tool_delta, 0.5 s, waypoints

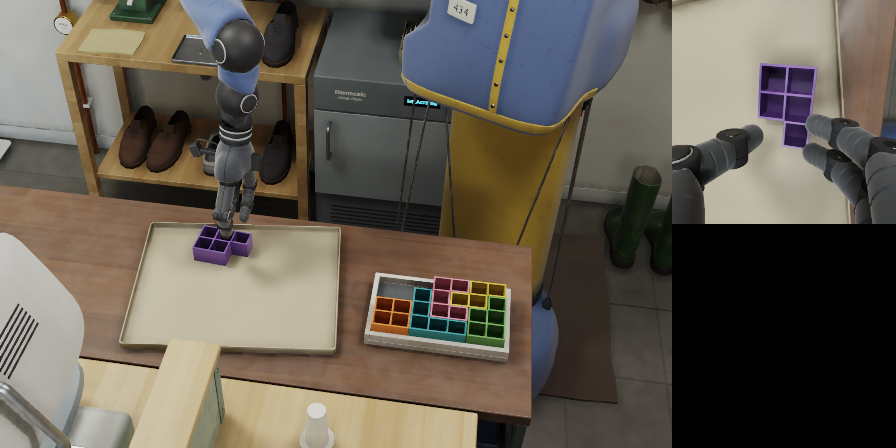R -194 1173 1265, -9 98 -16, 22 18 96, 39, tips 0 -31 177, 15 30 178, -15 30 178. Base. Camera 1266, 0 68 73, 100 -1 0

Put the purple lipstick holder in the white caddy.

R521511522479494501501t500500500i500501500m500500500 B500501500
